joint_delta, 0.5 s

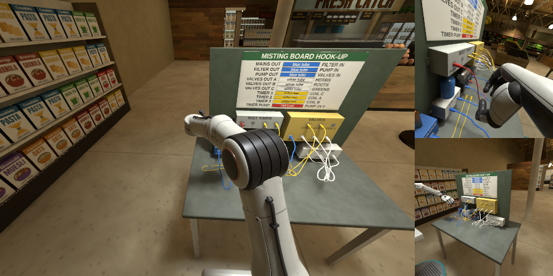R joints -24 28 88 -87 95 114, 710 46 1054, 40 -26 -88, -6 -96 26, 10, tips 24 44 154, 25 89 157, 9 61 105, -14 57 94, -31 56 85. Torso joints 502. Base. Camera 29 161 1584, 81 3 -59, 4 -100 0

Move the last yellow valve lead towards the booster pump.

R502500501500500500499t500500500i500500500m500500500r500500500l500500500 B502579501
